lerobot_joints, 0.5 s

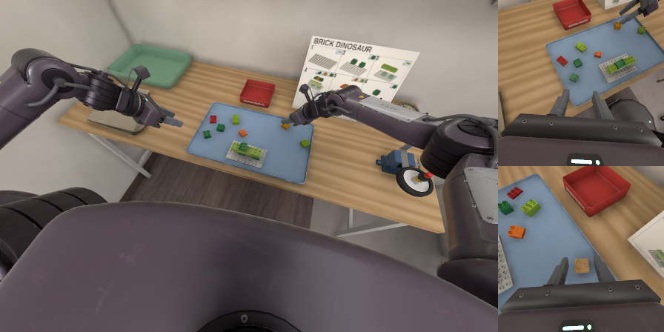R joints 82 20 -110 57 -28 15 -100, 690 -26 63, 34 53 -78, 85 -53 0, 48. L joints 129 103 -123 121 -65 4 -104, 449 360 208, 47 -32 -82, -57 -82 0, 44. Torso joints 723. Camera 118 17 634, 45 11 -89, 24 -97 0
{"right_j1.pos": 82.0, "right_j2.pos": 19.6, "right_j3.pos": -110.1, "right_j4.pos": 57.0, "right_j5.pos": -27.9, "right_j6.pos": 15.5, "right_j7.pos": -100.5, "right_grip.pos": 44, "left_j1.pos": 129.4, "left_j2.pos": 103.4, "left_j3.pos": -123.3, "left_j4.pos": 120.8, "left_j5.pos": -64.6, "left_j6.pos": 4.1, "left_j7.pos": -104.5, "left_grip.pos": 40, "t1.pos": 723.0}

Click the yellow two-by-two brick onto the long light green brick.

{"right_j1.pos": 78.1, "right_j2.pos": 16.6, "right_j3.pos": -111.1, "right_j4.pos": 51.3, "right_j5.pos": -25.3, "right_j6.pos": 16.7, "right_j7.pos": -102.0, "right_grip.pos": 8, "left_j1.pos": 129.4, "left_j2.pos": 103.6, "left_j3.pos": -123.2, "left_j4.pos": 121.0, "left_j5.pos": -64.8, "left_j6.pos": 4.1, "left_j7.pos": -104.3, "left_grip.pos": 40, "t1.pos": 723.0}
